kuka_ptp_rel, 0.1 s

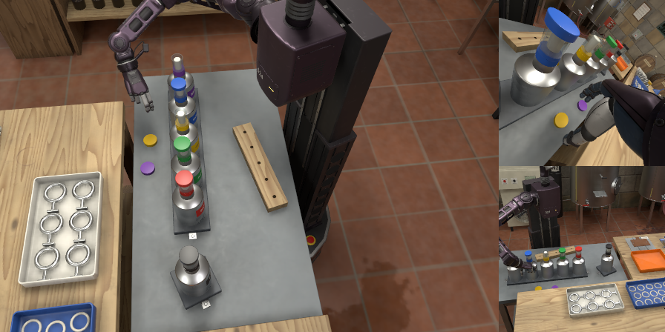R joints 56 70 -80 86 120 -63 -93, 402 -303 171, 0 0 -100, -4 100 0, 70, tips 12 -2 104, 20 81 105, 5 81 106, -8 34 56, -18 33 50. Torso joints 778. Base. Camera 543 658 1250, -27 -46 -85, -89 45 4

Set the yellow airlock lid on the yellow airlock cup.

PTP_REL {A1 -1.25, A2 -3.79, A3 0.00, A4 -4.14, A5 -0.37, A6 -0.13, A7 -2.33}
